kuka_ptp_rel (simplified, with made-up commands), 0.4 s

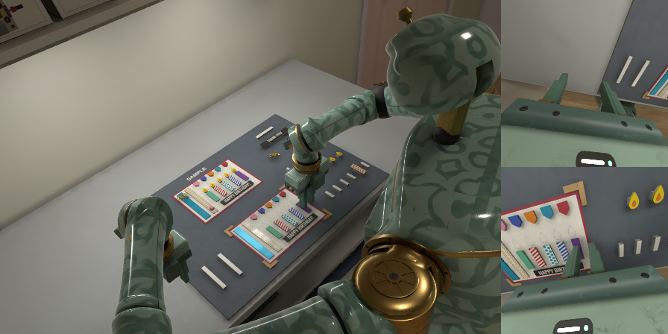R joints 63 38 -70 123 108 -126 137, 386 -139 28, 0 0 -100, -27 -96 0, 17. L joints 96 53 -90 104 121 -106 69, 493 269 110, 0 0 -100, -26 -96 0, 60. Torso joints 285. Base. Camera 35 591 893, 43 -60 -67, -85 -51 -8

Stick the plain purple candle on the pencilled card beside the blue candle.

R: PTP_REL {A1 -1.22, A2 0.02, A3 0.17, A4 -0.60, A5 -1.63, A6 0.72, A7 -1.29}
L: PTP_REL {A1 -0.01, A2 -0.14, A3 -0.01, A4 -0.18, A5 0.02, A6 -0.03, A7 -0.02}
